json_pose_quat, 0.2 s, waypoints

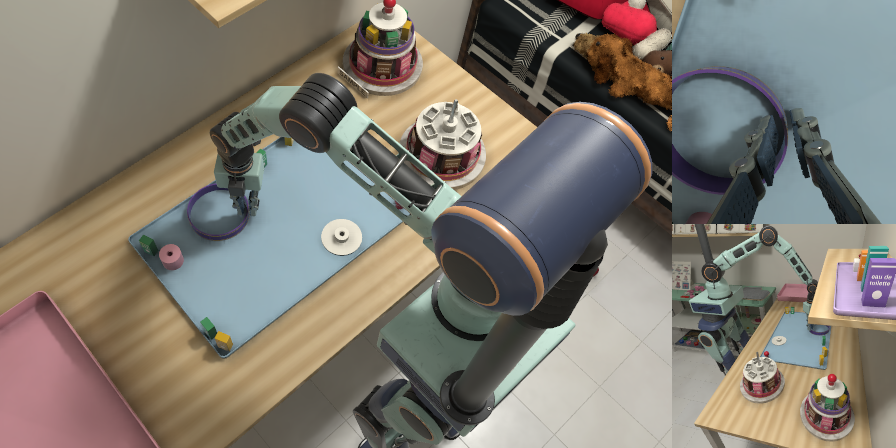R 575 116 50, 0 0 -100, -72 -69 0, 17. Base. Camera -136 499 1374, 36 -34 -87, -66 -75 2
{"arm": {"position": [0.575, 0.116, 0.050], "rotation": [0.001, 0.920, -0.393, 0.000], "gripper": 0.017}, "base": [0.000, 0.000, 0.000]}

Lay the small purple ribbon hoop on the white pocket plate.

{"arm": {"position": [0.575, 0.116, 0.041]}}
